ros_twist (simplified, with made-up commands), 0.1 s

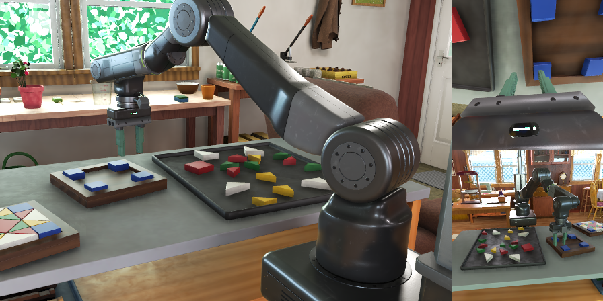R 770 166 932, 0 0 -100, -22 98 0, 45. Base. Camera -445 547 1278, 84 -47 -26, -48 -87 2

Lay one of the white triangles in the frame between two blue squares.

twist: {linear: {x: 0.006, y: -0.228, z: 0.002}, angular: {x: 0.00, y: 0.00, z: 0.07}}
gripper: {position: 0.052}
cmd_vel: {linear: {x: 0.000, y: 0.000}, angular: {z: 0.00}}
